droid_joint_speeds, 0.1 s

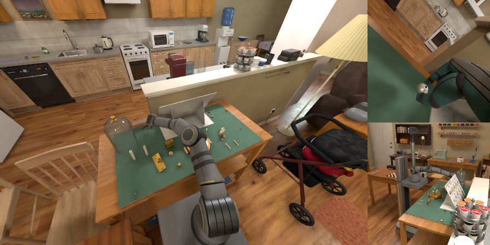R joints 14 72 52 59 -94 35 58, 719 115 60, 17 0 -98, 98 1 17, 9, tips 13 24 105, 13 54 106, 5 37 57. Torso joints 579. Base. Camera 18 129 707, 68 -27 -68, -37 -93 0

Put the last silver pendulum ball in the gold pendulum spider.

[0.78, -0.69, 0.27, 1.30, -0.16, -0.20, 0.31, 1.00, 0.000, 0.000, 0.000, 0.000, 0.000, 0.000, 0.000, 0.001, -0.015, 0.000, 0.000, 0.000, 0.00]
